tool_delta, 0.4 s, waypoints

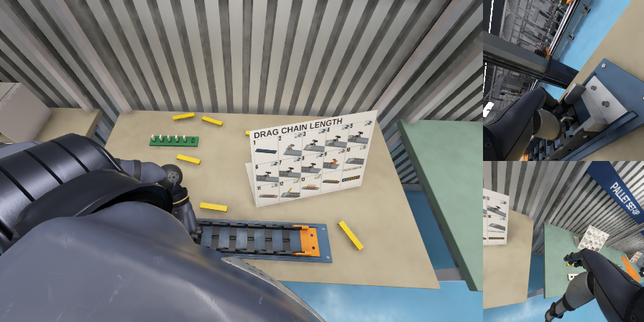R 582 330 19, 0 100 0, 55 0 84, 96, tips 15 -12 123, 21 106 124, 4 106 125, -13 107 122, -28 104 102. L -150 713 142, 38 92 -12, 3 11 99, 0, tips 15 -39 124, 16 -54 125, 7 -45 63, -10 -43 56, -22 -41 51. Base. Camera 752, 0 86 51, 100 0 0

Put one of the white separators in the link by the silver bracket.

R500500500t500500500 L499500496500500500503t501505500i500495500m500500500r500501500l501501501 B500500500
